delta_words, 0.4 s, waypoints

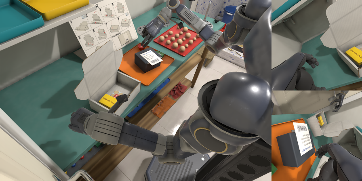R 76 600 890, -45 87 22, -47 -1 -88, 67, tips 15 6 125, 23 87 125, 6 88 125, -10 40 66, -21 39 60. L -156 571 319, -4 98 20, 84 14 -52, 62, tips 15 -8 124, 24 -85 125, 7 -85 125, -10 -41 66, -21 -39 59. Base. Camera 1544, 1 76 65, 100 -2 0

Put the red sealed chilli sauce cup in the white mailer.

R left 16 down 23 away 74 tipaway 6 ccw 16 tipleft 1 close 1t500500500i500500500m499500500r500500501l500500500 L right 0 tipaway 0 close 1t500500500i500500500m500500500r500500500l500500500 B500500500
